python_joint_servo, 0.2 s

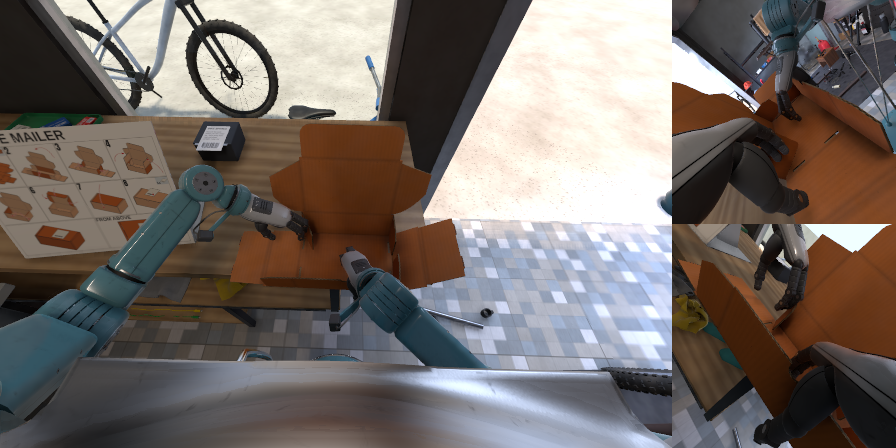R joints 3 13 -48 119 -15 -75 35, 335 -30 14, 4 1 -100, 96 28 4, 78, tips 15 1 125, 21 93 125, 4 94 124. L joints 28 29 -28 94 74 -77 -64, 430 132 56, 5 -13 -99, -2 99 -13, 56, tips 15 -11 124, 21 -82 125, 4 -81 125. Torso joints 351. Base. Head 1 57. Camera 122 2 593, 54 1 -84, 2 -100 0
right.servo_j([0.045, 0.227, -0.843, 2.072, -0.267, -1.302, 0.610])
right.gripper.move(0.078)
right.move_thumb(0.015, 0.001, 0.125)
right.move_index(0.021, 0.093, 0.125)
right.move_middle(0.004, 0.094, 0.124)
left.servo_j([0.481, 0.501, -0.493, 1.637, 1.290, -1.338, -1.115])
left.gripper.move(0.056)
left.move_thumb(0.015, -0.011, 0.124)
left.move_index(0.021, -0.082, 0.125)
left.move_middle(0.004, -0.081, 0.125)
torso.move(0.351)
base.move(0.000, 0.000, 0.000)
head.move(0.025, 1.001)

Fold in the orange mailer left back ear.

right.servo_j([0.053, 0.225, -0.840, 2.049, -0.232, -1.315, 0.598])
right.gripper.move(0.076)
right.move_thumb(0.015, 0.000, 0.125)
right.move_index(0.021, 0.091, 0.126)
right.move_middle(0.004, 0.092, 0.126)
left.servo_j([0.499, 0.434, -0.538, 1.611, 1.212, -1.278, -1.115])
left.move_middle(0.004, -0.083, 0.125)
